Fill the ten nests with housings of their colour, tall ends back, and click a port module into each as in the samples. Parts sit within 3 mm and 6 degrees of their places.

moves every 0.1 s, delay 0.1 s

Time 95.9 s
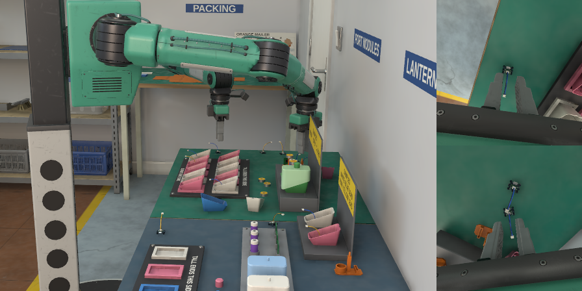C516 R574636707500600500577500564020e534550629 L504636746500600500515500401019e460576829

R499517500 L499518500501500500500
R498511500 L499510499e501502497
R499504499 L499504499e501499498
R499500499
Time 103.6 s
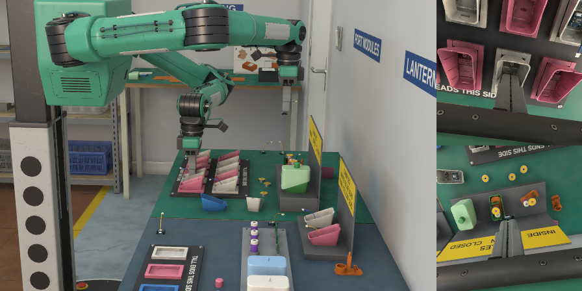C516 R550589654500600500507500600001e493526582 L483642661500600500495500400000e500590753

L499509500
L499511501
L499511501
hold
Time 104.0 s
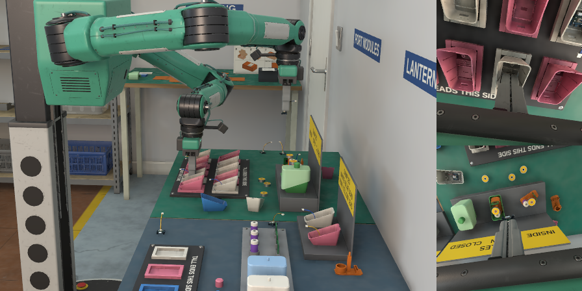C516 R550589654500600500507500600001e493526582 L483643661500600500495500400000e500590753

L499506501
L499501501
L499498500
L499496500
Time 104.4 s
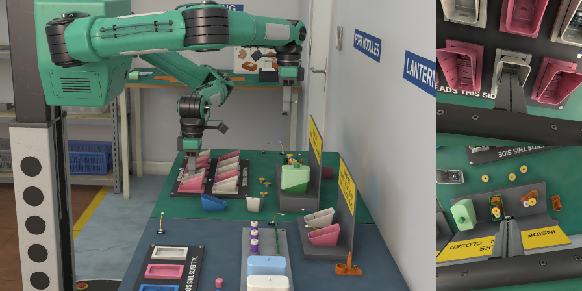C516 R550590654500600500507500600001e493526582 L483643661500600500495500400000e500590753

hold
hold
hold
hold
